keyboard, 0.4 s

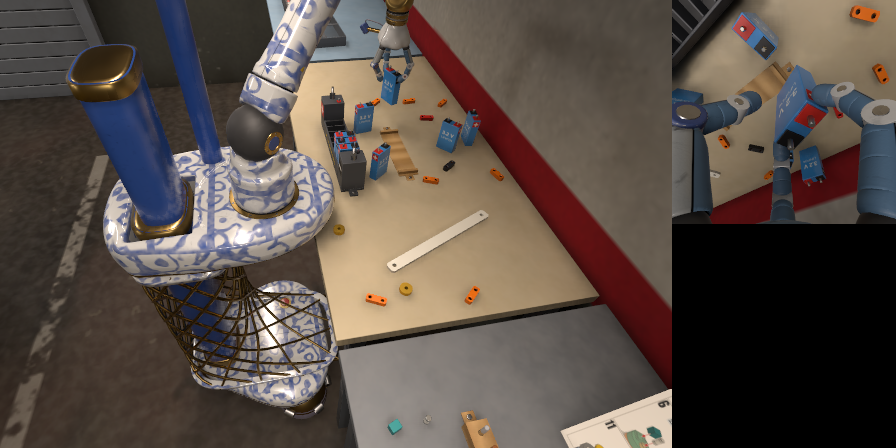R 175 562 1092, 0 100 1, 83 -1 55, 55, tips 0 -31 145, 34 16 146, -33 16 146. Base. Camera 1607, 2 75 66, 100 -3 0

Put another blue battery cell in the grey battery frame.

> a50 r29 s46 e40 x15
